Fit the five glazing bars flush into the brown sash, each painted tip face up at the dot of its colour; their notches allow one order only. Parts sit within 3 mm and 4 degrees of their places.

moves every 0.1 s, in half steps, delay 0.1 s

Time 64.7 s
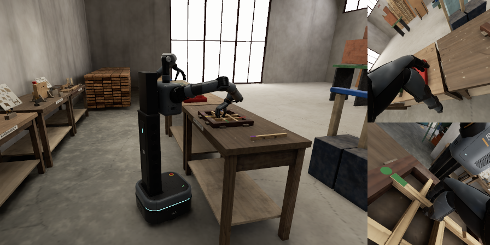C517 R582626693501600501404501472013t516531623i525561624m506560624r486558620e569547632 L491559831500600500414500449096t517513622i529394623m506393625r482393621e406572805

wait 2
R500500497t502515495i499491497m500498499r500497499
Rt501505499i500497499m500499500r500499500
R500498497t500499500i500501500m500501500r500501500
R500494497t500499500i500501500m500502500
R501482499t500499500i500502500m500502500r500502500
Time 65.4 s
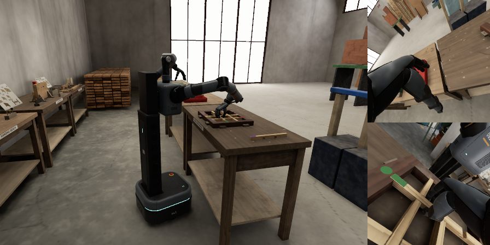C517 R582626692501600501404501472016t516529623i525562625m506561624r486559621e569546632 L491559831500600500414500449096t517513622i529394623m506393625r482393621e406572805

R501466499t500498500i500502500m500503500r500503500
R504452493500496500500t500495500i501506500m500506500r499507500e490476493
R510446485500492500500t501490500i501511500m500511500r499512500 L497500500
R525456468500484500500t501490500i501512500m500512500
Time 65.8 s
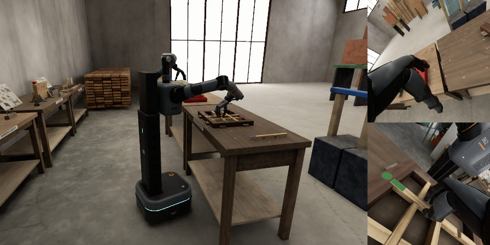C517 R582618691501600501405502470025t516526623i525567625m506566624r486565621e567542630 L491559831500600500414500449096t517513622i529394623m506393625r482393621e406573805

R539470447500474500500r499510500
R553486428500464500500
R565496414497458500500
R571500403497454500500e491496478
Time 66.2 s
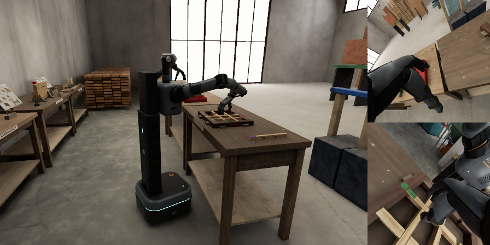C517 R592612678501600501413502450043t517517623i526577625m506577624r485576621e565542626 L491559831500600500414500449096t517513622i529394623m506393625r482393621e406573805

R574502398499450499500e488492476
R576502396499450499500e485494473 L501500499
R576500396499450499500e487498471
R576500396499450499500e485498470
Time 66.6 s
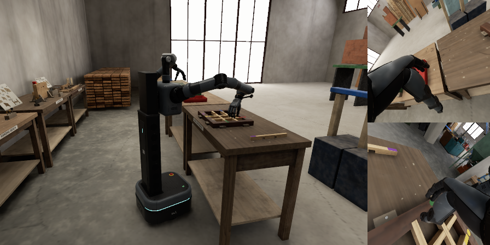C517 R608613656500600501438501422044t517517623i526577625m506577624r485577621e562541619 L491559830500600500414500449096t517513622i529394623m506393625r482393621e406573805

R577502398499450499500e485498473
R577502398499448499500 L499500501
R575500399499448499500
R576502396499450499500
